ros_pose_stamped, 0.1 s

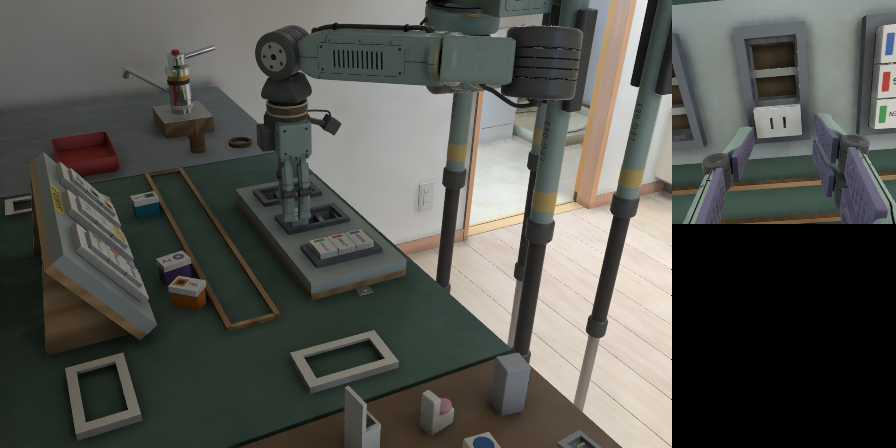R 598 79 76, 0 0 -100, 10 100 0, 53. Base. Camera 946 974 540, -38 -80 -47, -90 43 0
pose: {position: {x: 0.5978, y: 0.0787, z: 0.0757}, orientation: {x: 0.048, y: 0.999, z: 0.002, w: 0.001}}
gripper: {position: 0.0533}
base: {forward: 0.0000, left: 0.0000, turn_left: 0.000}

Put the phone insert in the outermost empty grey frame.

pose: {position: {x: 0.6253, y: 0.0921, z: 0.0797}, orientation: {x: 0.190, y: 0.982, z: 0.001, w: 0.001}}
base: {forward: 0.0001, left: 0.0000, turn_left: 0.000}
